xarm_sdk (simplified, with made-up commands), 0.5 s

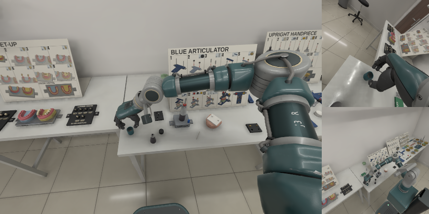R 443 97 54, 0 5 -100, 8 100 5, 36, tips 15 21 125, 24 72 125, 6 73 125, -10 40 66, -21 39 60. Base. Head -6 49. Camera 131 -10 520, 65 -6 -75, -10 -100 0
arm.set_servo_cartesian([442.5, 97.1, 54.4, 177.0, 0.0, 175.3])
arm.set_gripper_position(322)
arm.move_thumb(15.2, 21.1, 124.6)
arm.move_index(23.5, 72.3, 125.3)
arm.move_middle(6.1, 72.7, 125.0)
arm.move_ring(-9.9, 40.2, 66.0)
arm.move_little(-21.3, 39.1, 59.6)
base.move(0.0, 0.0, 0.0)
head.move(-5.6, 48.8)

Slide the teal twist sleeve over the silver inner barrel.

arm.set_servo_cartesian([442.3, 96.4, 49.4, 177.0, 0.1, 175.1])
arm.move_thumb(15.4, 20.9, 124.6)
arm.move_index(23.7, 72.7, 125.5)
arm.move_middle(6.0, 71.9, 125.3)
arm.move_ring(-10.1, 40.2, 65.3)
arm.move_little(-20.6, 38.6, 59.6)
